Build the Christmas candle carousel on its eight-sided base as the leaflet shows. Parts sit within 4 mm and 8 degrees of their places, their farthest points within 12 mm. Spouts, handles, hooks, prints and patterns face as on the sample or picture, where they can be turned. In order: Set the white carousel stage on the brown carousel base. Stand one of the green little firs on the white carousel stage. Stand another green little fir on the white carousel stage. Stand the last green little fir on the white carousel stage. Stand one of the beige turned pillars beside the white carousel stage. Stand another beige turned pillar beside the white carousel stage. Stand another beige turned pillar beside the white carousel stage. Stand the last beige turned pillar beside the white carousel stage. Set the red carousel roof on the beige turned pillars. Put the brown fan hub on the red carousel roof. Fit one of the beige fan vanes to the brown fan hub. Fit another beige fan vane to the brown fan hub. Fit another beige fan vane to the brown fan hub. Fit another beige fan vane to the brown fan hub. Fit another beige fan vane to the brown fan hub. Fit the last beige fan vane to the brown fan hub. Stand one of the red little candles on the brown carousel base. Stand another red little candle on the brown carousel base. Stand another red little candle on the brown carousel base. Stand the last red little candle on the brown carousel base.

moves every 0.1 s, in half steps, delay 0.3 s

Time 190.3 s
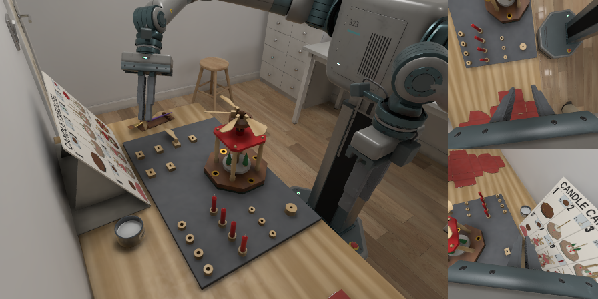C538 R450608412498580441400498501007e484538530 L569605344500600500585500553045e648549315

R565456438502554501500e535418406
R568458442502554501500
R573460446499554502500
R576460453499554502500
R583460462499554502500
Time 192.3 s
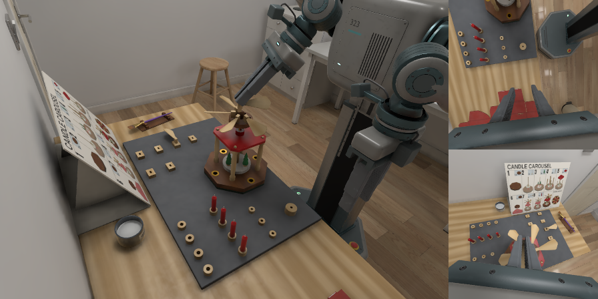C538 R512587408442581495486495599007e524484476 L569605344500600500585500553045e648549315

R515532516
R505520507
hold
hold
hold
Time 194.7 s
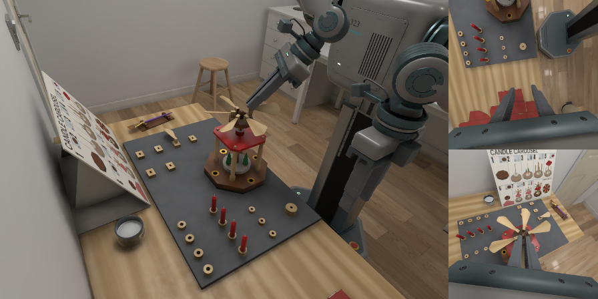C538 R521595417442582503498495600007e526485471 L569605344500600500585500553045e648549315

R505506504495498506500
R506504505492498507500
R506504505494498508500
R506504505494498508500
R505504504
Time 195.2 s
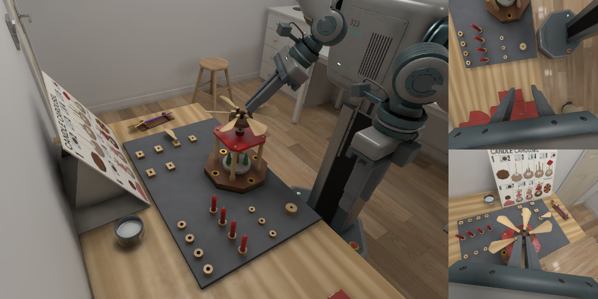C538 R520597417441581502497496600007e526486470 L569605344500600500585500553045e648549315

R503502504496500505500
hold
hold
hold
hold
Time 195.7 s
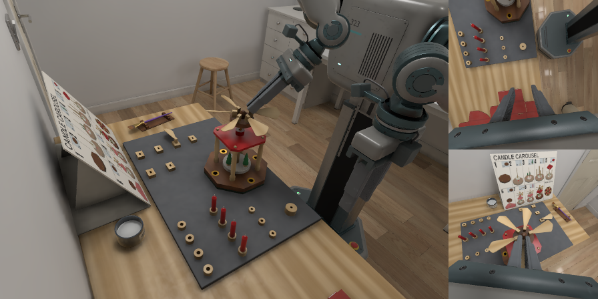C538 R521598417438578498496499600007e528486469 L569605344500600500585500553045e648549315

R500502504
R500506504
R500510504
R500514504
R498516504
R498518504501500498500
R498518504
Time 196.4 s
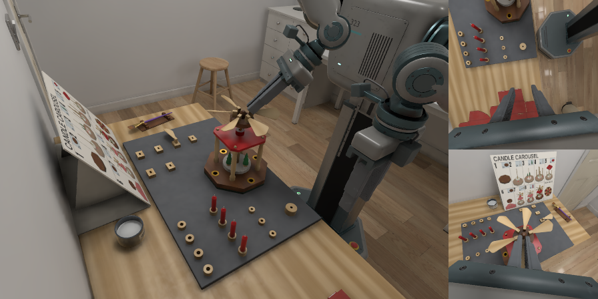C538 R522598417437577498496500600007e529486468 L569605344500600500585500553045e648549315

R498516504
R498518504
hold
R498498504501500498500
R498498504
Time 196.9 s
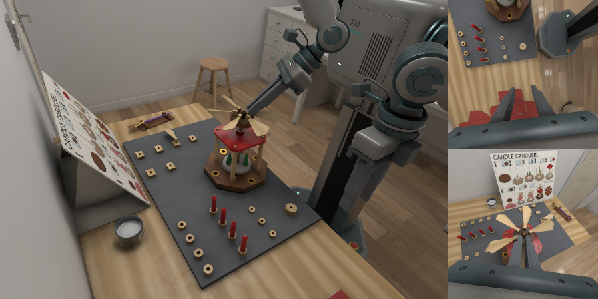C538 R522600417437577498496500600007e528487467 L569605344500600500585500553045e648549315

hold
hold
hold
hold
hold
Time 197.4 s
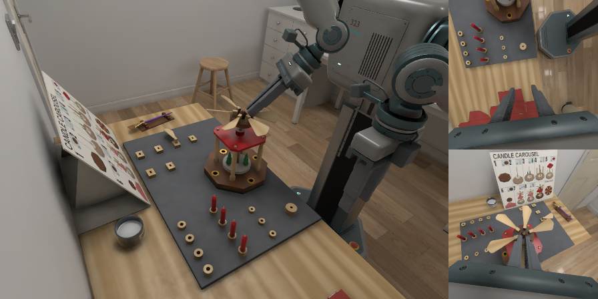C538 R521600417437578498496500600007e528487467 L569605344500600500585500553045e648549315

R498500504500500500510
R498500504500500500505
hold
hold
R501496503
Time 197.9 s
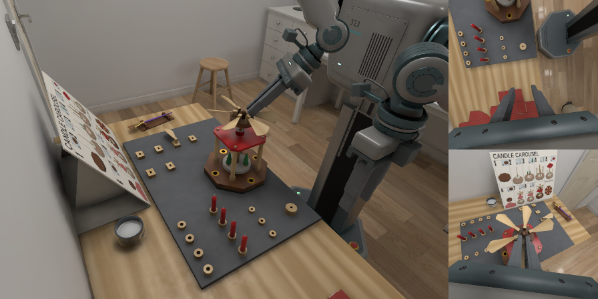C538 R522600418437578498496500600007e528487467 L569605344500600500585500553045e648549315

R501482503
R498468504
R485460508500498500500
R471464515500492500500
R451472519500482500500
R436480522498470499500
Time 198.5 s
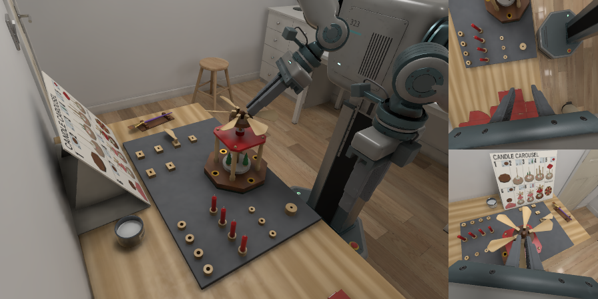C538 R521599418437578498496500600012e528486468 L569605344500600500585500553045e648549315

R427486522498460499500e440496600
R427490522498452499500
R431494522500448500500
R434500521500448500500e418538627
R437508525500448500500e403568640
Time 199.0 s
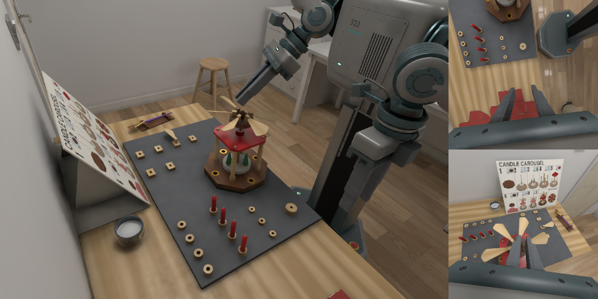C538 R512593420438578490483500599012e521484482 L569605344500600500585500553045e648549315

R436512527500448500500e398592651
R439518530500446500500e409600656
R440520531500446500500e425604655
R446524534500446500500e443602650
R448526535498448499500e456602645
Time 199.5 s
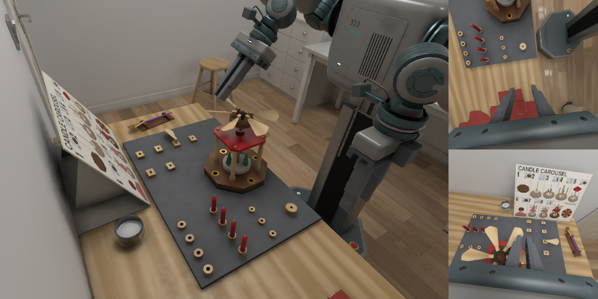C538 R498593424446578469450500586012e505491508 L569605344500600500585500553045e648549315

R449530536498448499500e470598636
R451534536498448499500e480598628
R453536537499446502500e488598616
R455538538499446502500e496586600
R457538539499446502500e501578585
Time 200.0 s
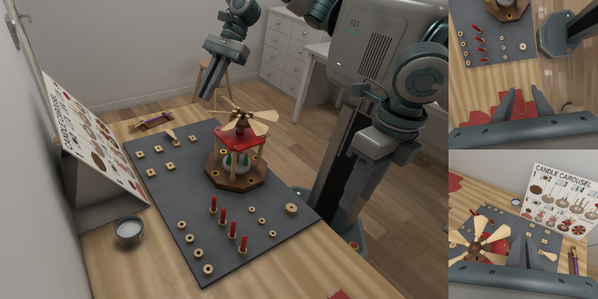C538 R488598430460579454424500565012e493510538 L569605344500600500585500553045e648549315

R458540540500446500500e504562569
R461540539500448500500e503562553
R462540537499448502500e501566543
R464540538499448502500e499574535
R465542541499448502500e497576525
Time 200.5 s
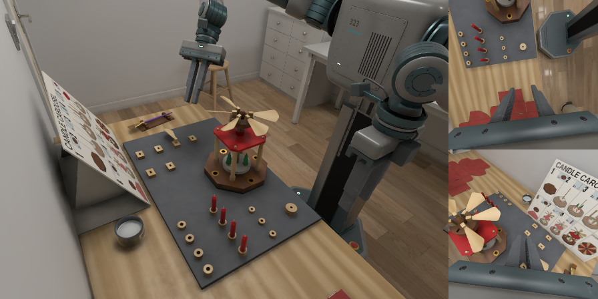C538 R479606437479579442406500534012e492527558 L569605344500600500585500553045e648549315

R465544541500446500500e493572510
R467548542500446500500e492564498
R468550538500446500500
R469552536499446502500
R471554533499446502500
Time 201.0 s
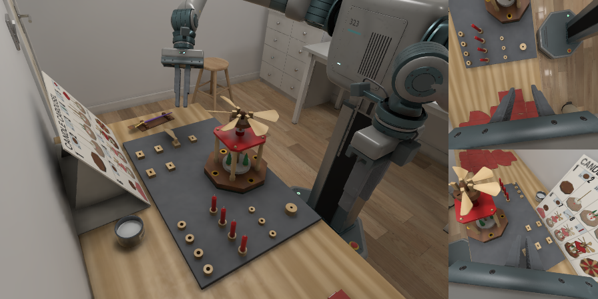C538 R470615445503579439400500496012e492540566 L569605344500600500585500553045e648549315

R474558530499450502500
R480564524499458502500
R486566511500468500500
R496560498500480500500
R503550488500488500500
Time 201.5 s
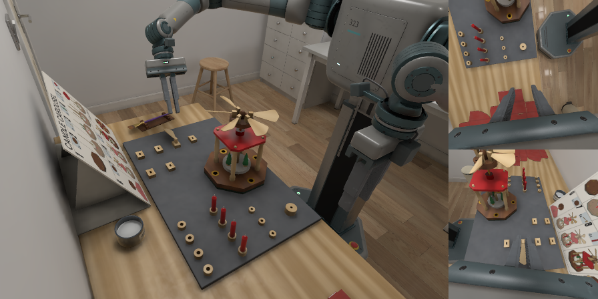C538 R464625452522579443407500464012e490552561 L569605344500600500585500553045e648549315

R507532490
hold
hold
hold
hold
